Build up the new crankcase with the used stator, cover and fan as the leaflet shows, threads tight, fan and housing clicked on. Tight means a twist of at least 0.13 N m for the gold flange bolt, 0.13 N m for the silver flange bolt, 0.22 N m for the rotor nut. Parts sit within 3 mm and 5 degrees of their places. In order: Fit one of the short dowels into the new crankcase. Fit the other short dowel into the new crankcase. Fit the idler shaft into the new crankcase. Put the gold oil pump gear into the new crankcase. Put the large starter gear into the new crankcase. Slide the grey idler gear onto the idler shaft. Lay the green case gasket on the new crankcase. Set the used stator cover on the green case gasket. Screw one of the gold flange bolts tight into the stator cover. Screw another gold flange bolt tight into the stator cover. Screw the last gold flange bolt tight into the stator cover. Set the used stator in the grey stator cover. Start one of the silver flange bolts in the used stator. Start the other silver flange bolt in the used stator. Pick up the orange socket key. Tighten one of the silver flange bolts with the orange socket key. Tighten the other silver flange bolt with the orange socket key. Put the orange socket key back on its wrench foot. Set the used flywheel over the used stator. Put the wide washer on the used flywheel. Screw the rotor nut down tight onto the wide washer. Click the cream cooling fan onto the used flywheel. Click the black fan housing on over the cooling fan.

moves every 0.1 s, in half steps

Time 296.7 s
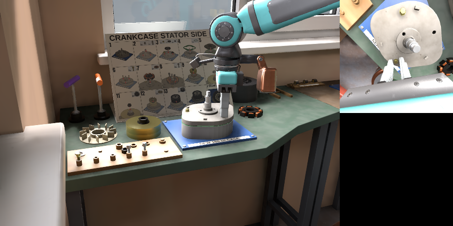C521 R538579455500600500509500600018

R502460475500462500500
R502466451500432500504
R501474427500408502500
R500484409500394502500
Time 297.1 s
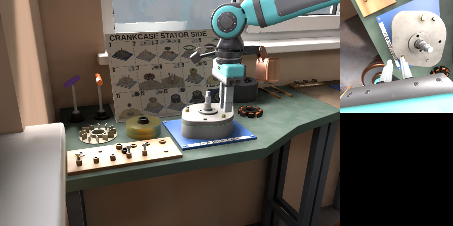C521 R538573447500600500474500597022

R498492401500388500500
R492496402500386500500
R483500404500384500500
R468502412498384500500
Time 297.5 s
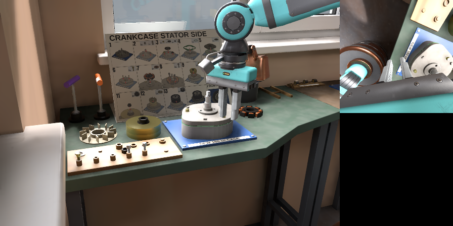C521 R537573430500600500418500557022

R451502421498386500500
R433502438498386500500
R419502452498386502500
R410502468498386502500
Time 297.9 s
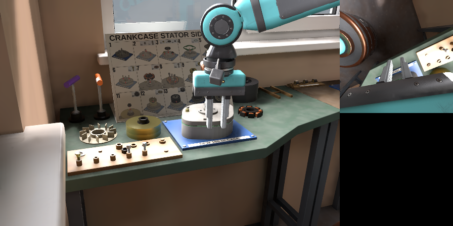C521 R526573418501600500401501488022

R405502479498386502500
R405502487500386500500
R404504493500386502500
R404504497500386502500
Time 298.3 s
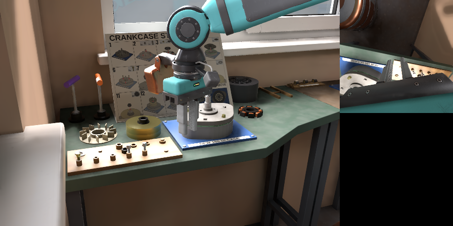C521 R508574415501600500433501426022

R404504497498386502500
R404502497498384500500
R402502497498384500500
R402502497500386502500
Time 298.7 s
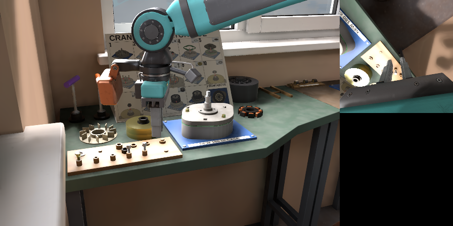C521 R491575414501600500499500400022

R404502497500386502500
R404502497500386502500
R404502497498386500500
R404504497498386500500
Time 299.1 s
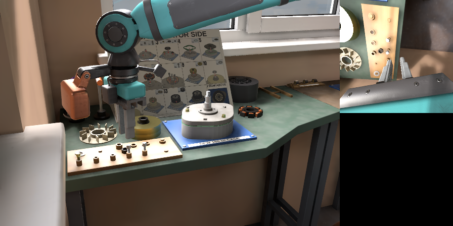C521 R473576413500600500564500424022

R404506497500386500500
R404508497500386502500
R404510497500386502500
R417514497500394500500
